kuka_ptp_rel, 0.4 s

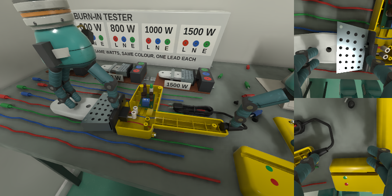R joints 90 66 -97 125 -101 60 4, 364 -177 53, 5 8 -100, -26 -96 -9, 88, tips 0 -53 146, 12 52 147, -12 52 147. L joints 74 69 -75 127 -101 74 -10, 351 186 72, 2 -8 -100, 7 -99 8, 88, tips 0 52 147, 12 -53 147, -12 -53 147. Torso joints 480. Base. Head 14 40. Camera 190 20 244, 75 18 -64, 23 -97 0

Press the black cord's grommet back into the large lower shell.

R: PTP_REL {A1 1.46, A2 1.19, A3 1.07, A4 1.06, A5 2.31, A6 1.30, A7 -0.60}
R: GRIP(87.8)
R: SET_thumb({thumb_x 0.0, thumb_y -1.4, thumb_z -1.2})
R: SET_index({index_x 0.0, index_y 1.4, index_z 0.0})
R: SET_middle({middle_x 0.0, middle_y 1.4, middle_z 0.0})
L: PTP_REL {A1 -0.16, A2 -0.05, A3 -0.10, A4 -0.04, A5 -0.07, A6 -0.08, A7 -0.02}
L: GRIP(85.6)
L: SET_thumb({thumb_x 0.0, thumb_y 2.9, thumb_z -0.7})
